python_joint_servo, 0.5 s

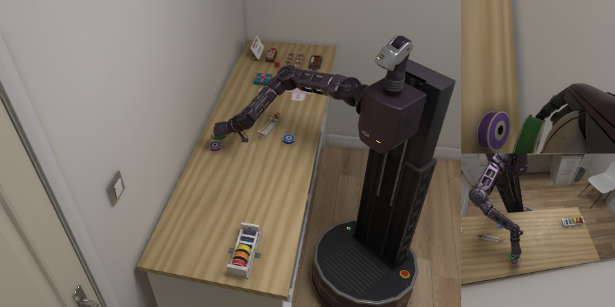R joints 48 80 -77 83 21 -53 53, 427 -611 908, -18 -58 -79, 92 -39 8, 32, tips 13 8 105, 13 69 106, 6 37 53, -8 34 48, -18 34 43. Torso joints 715. Base. Camera 1276 811 2271, -40 -63 -67, -81 58 -7
arm.servo_j([0.840, 1.393, -1.337, 1.446, 0.365, -0.925, 0.924])
arm.gripper.move(0.032)
arm.move_thumb(0.013, 0.008, 0.105)
arm.move_index(0.013, 0.069, 0.106)
arm.move_middle(0.006, 0.037, 0.053)
arm.move_ring(-0.008, 0.034, 0.048)
arm.move_little(-0.018, 0.034, 0.043)
torso.move(0.715)
base.move(0.000, 0.000, 0.000)

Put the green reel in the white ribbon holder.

arm.servo_j([0.976, 1.268, -1.313, 1.632, 0.455, -1.214, 1.057])
arm.gripper.move(0.017)
arm.move_thumb(0.014, 0.024, 0.103)
arm.move_index(0.014, 0.053, 0.104)
arm.move_middle(0.006, 0.038, 0.053)
arm.move_ring(-0.008, 0.035, 0.047)
arm.move_little(-0.018, 0.035, 0.042)
